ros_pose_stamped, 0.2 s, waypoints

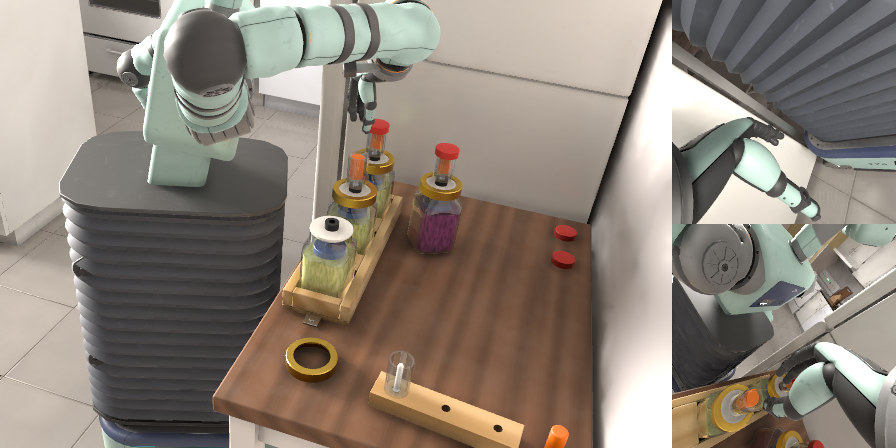R 307 -248 1083, 0 0 -100, -24 97 0, 30, tips 12 18 105, 18 61 106, 3 60 105. L 53 285 513, 0 0 -100, -65 76 0, 81, tips 13 10 103, 18 -89 104, 3 -89 105. Base. Camera 183 -1212 1521, 9 83 -55, 100 -5 8
right_pose: {position: {x: 0.3070, y: -0.2481, z: 1.0835}, orientation: {x: 0.122, y: -0.993, z: -0.001, w: 0.000}}
right_gripper: {position: 0.0302}
right_thumb: {thumb_x: 0.0122, thumb_y: 0.0177, thumb_z: 0.1046}
right_index: {index_x: 0.0183, index_y: 0.0606, index_z: 0.1057}
right_middle: {middle_x: 0.0029, middle_y: 0.0604, middle_z: 0.1055}
left_pose: {position: {x: 0.0526, y: 0.2850, z: 0.5130}, orientation: {x: 0.344, y: -0.939, z: 0.001, w: 0.000}}
left_gripper: {position: 0.0806}
left_thumb: {thumb_x: 0.0127, thumb_y: 0.0103, thumb_z: 0.1033}
left_index: {index_x: 0.0178, index_y: -0.0890, index_z: 0.1043}
left_middle: {middle_x: 0.0034, middle_y: -0.0895, middle_z: 0.1053}
base: {forward: 0.0000, left: 0.0000, turn_left: 0.000}

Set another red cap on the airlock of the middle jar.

right_pose: {position: {x: 0.3144, y: -0.2514, z: 1.0870}, orientation: {x: 0.113, y: -0.994, z: -0.003, w: -0.008}}
right_gripper: {position: 0.0306}
right_thumb: {thumb_x: 0.0124, thumb_y: 0.0172, thumb_z: 0.1046}
right_index: {index_x: 0.0182, index_y: 0.0607, index_z: 0.1057}
right_middle: {middle_x: 0.0030, middle_y: 0.0605, middle_z: 0.1054}
left_pose: {position: {x: 0.0525, y: 0.2850, z: 0.5130}, orientation: {x: 0.344, y: -0.939, z: 0.001, w: 0.000}}
base: {forward: 0.0001, left: 0.0001, turn_left: 0.000}
